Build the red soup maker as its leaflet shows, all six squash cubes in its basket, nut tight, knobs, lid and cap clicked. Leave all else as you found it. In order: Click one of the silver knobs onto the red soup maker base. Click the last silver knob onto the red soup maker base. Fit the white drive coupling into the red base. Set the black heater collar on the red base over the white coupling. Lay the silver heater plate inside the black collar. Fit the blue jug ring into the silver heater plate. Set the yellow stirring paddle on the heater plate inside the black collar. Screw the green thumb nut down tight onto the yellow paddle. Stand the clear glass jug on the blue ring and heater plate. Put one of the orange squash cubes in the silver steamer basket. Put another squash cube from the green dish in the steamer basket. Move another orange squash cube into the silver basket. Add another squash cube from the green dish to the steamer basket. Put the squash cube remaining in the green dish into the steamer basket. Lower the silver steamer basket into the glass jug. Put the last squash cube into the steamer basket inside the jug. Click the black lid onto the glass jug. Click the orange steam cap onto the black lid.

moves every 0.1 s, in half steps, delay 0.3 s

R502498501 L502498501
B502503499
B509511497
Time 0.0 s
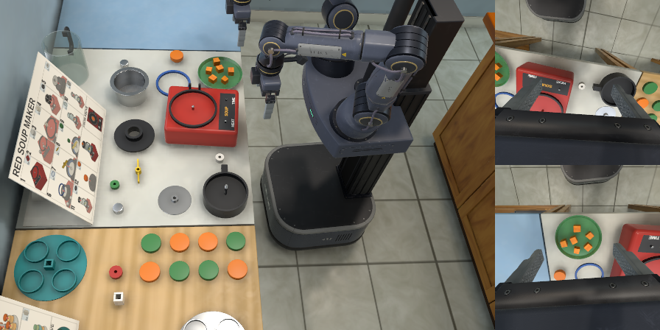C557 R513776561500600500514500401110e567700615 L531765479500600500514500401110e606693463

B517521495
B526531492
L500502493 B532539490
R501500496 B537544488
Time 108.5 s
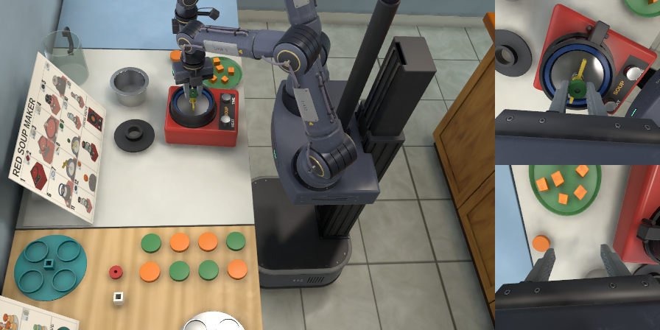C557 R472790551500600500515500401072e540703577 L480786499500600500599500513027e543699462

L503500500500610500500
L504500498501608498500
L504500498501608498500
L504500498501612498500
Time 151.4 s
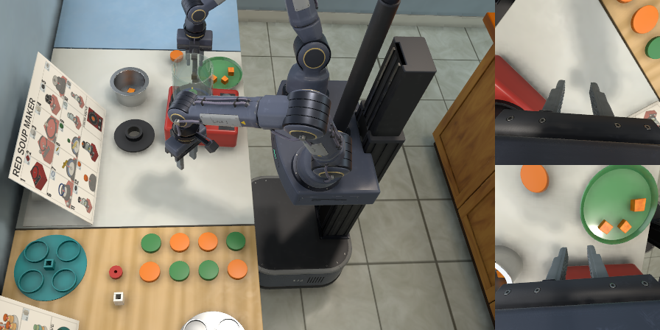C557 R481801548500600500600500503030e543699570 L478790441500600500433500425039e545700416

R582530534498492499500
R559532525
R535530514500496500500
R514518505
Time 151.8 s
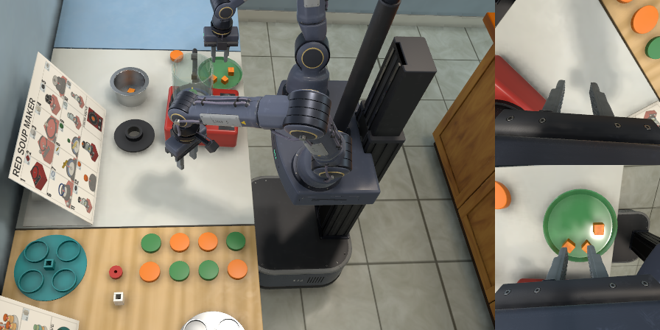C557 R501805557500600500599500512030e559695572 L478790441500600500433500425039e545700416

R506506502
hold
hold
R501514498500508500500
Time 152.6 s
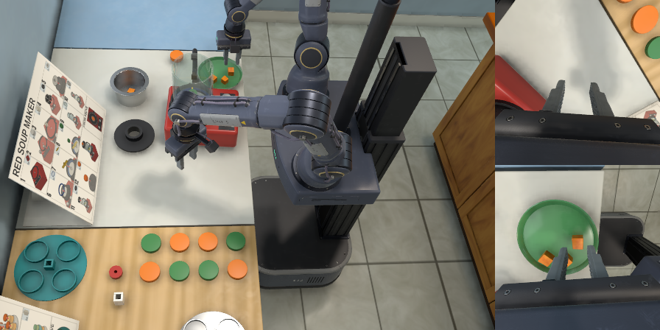C557 R510812561500600499599500512030e561695572 L478790441500600500433500425039e545700416

R503528500500502500500
R503516500
hold
hold
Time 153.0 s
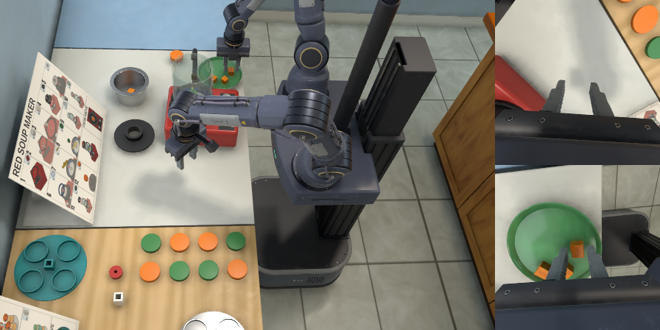C557 R510820561500600500600500505030e553697573 L478790441500600500433500425039e545700416

R500498500500500500470
hold
hold
R503498500
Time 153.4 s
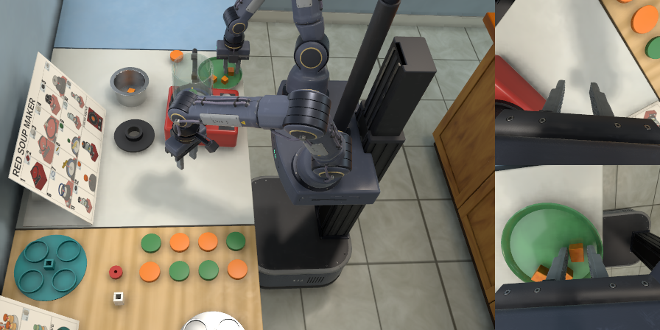C557 R510822561500600500600500505030e550698574 L478790441500600500433500425039e545700416

hold
hold
hold
hold
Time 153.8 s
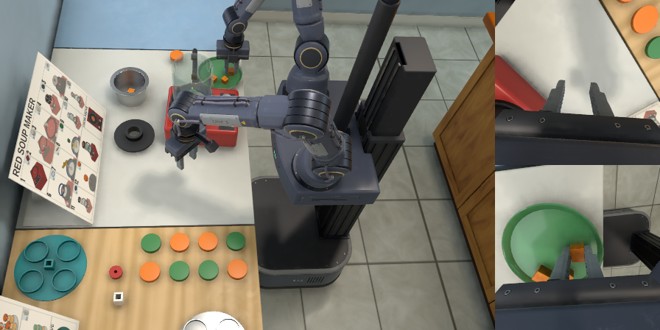C557 R510822561500600500600500505021e550698574 L478790441500600500433500425039e545700416

R500478500
R497456498
R476446492500502500500
R452446484500504500500
R427452477500506500500
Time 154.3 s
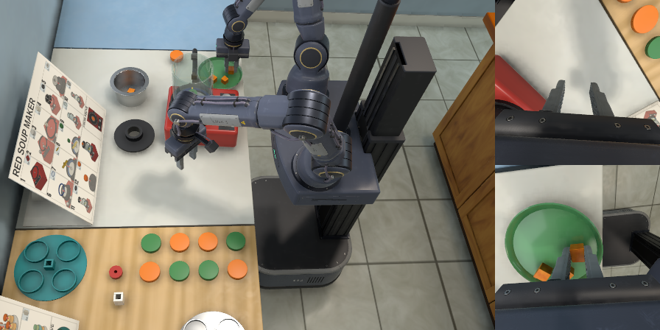C557 R510818561500600500600500504020e555696573 L478790441500600500433500425039e545700416

R412460474500506500500
R406468472500508500500
R402470471500510500500
R402474471502510501500
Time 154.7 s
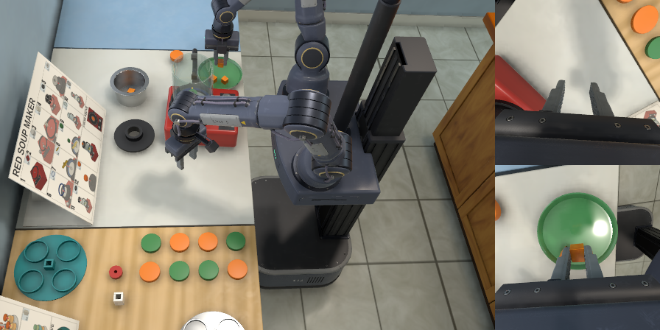C557 R498809557500600500600500501020e554696572 L478790441500600500433500425039e545700416

R404476471500510503500
R401478468499512502500
R402480471499512502500
R398482469502510501500
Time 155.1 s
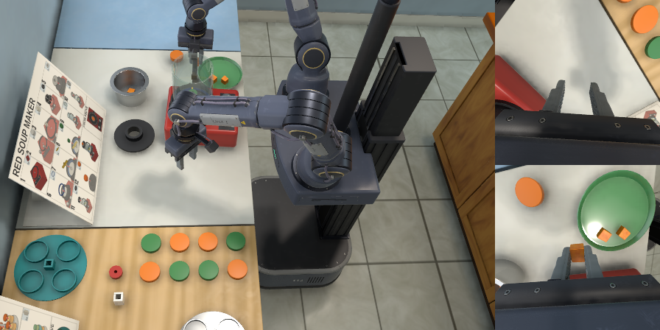C557 R477803551501600500600499494020e541700570 L478790441500600500433500425039e545700416

R400484470502510501500
R402486471499508502500
R402490471499508502500
R406498472500508503500
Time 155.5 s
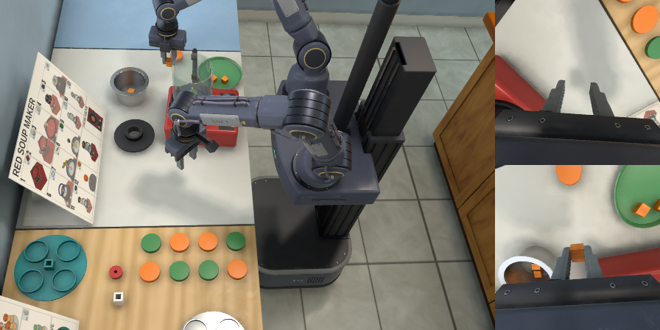C557 R455799544501600500599499486020e525707565 L478790441500600500433500425039e546699416

R412508474500508503500
R438518483
R467524490
R488516496
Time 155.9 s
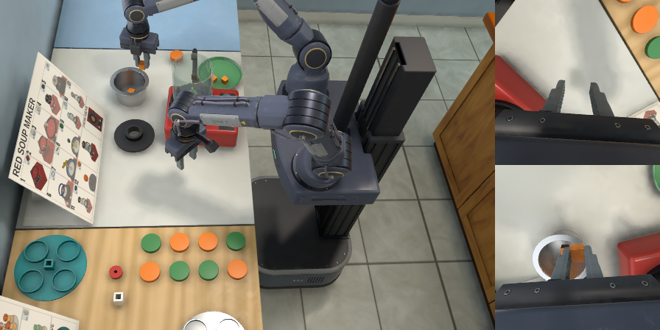C557 R434798538500600500598500480020e510718557 L478790441500600500433500425039e546699416

R498504499500502500500
R502498501
hold
hold
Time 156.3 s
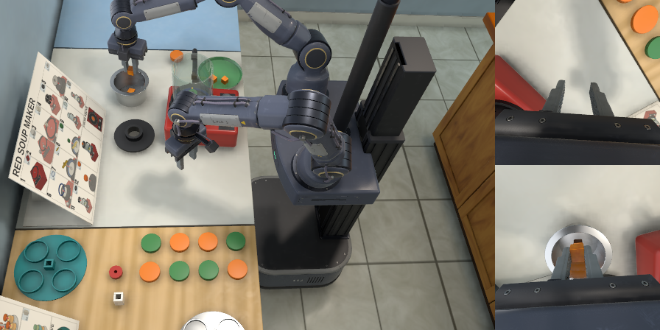C557 R427802536500600500598500478020e502727552 L478790441500600500433500425039e546699415

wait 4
R503516500
R503536500
R502556501
R502564501
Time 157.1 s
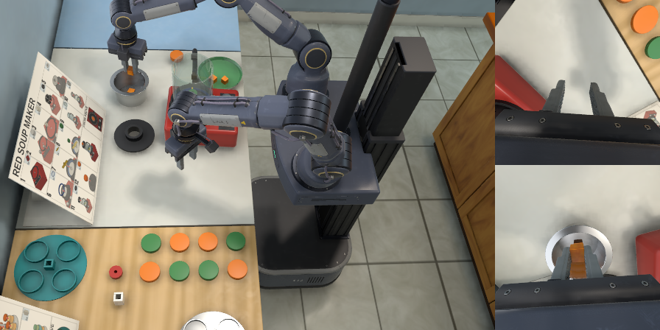C557 R427803536500600500598500478020e502728552 L478790441500600500433500425039e546699415

R503560500
R503550500
R503538500
R502528501
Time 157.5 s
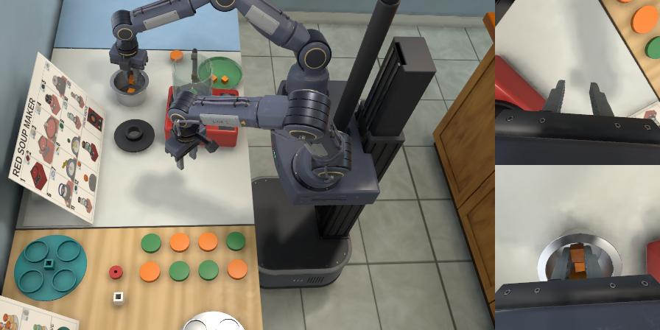C557 R427814536501600500598499478020e500731553 L478790441500600500433500425039e546699415

hold
R502502501
R503498500
hold
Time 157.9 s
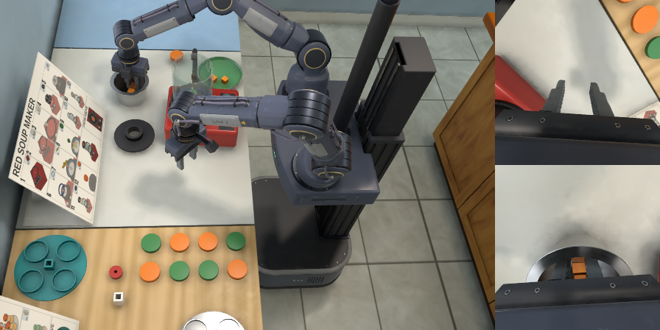C557 R427822536500600500598499478020e498734553 L478790441500600500433500425039e546699415

R503498500500500500510
R502498501500500500507
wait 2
R503494500
R503476500
